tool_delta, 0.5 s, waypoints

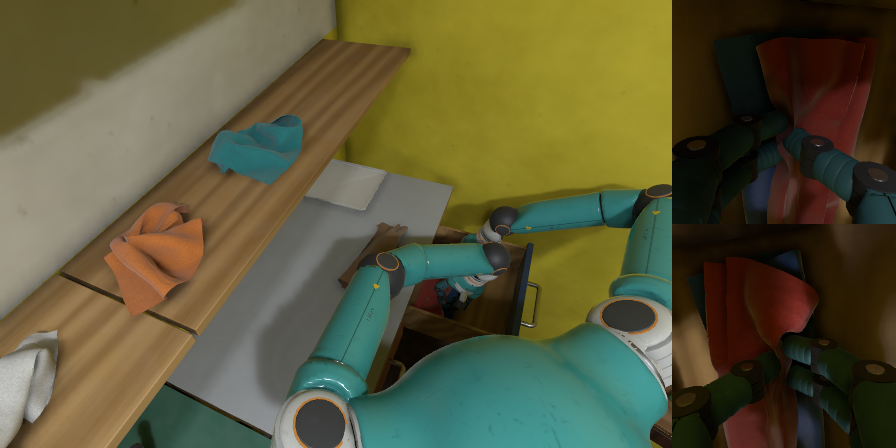R 284 934 718, -31 94 15, 83 35 -43, 0, tips 0 -10 145, 12 7 147, -12 8 147. L 225 932 606, -30 94 17, -84 -35 42, 0, tips 0 8 146, 12 -6 147, -12 -7 147. Base. Camera 1659, -5 71 70, 100 7 0

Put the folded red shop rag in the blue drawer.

R500505498500500500536t500483500i500519500m500518500 L500495497500500500536t500519500i500480499m500481500 B500500500
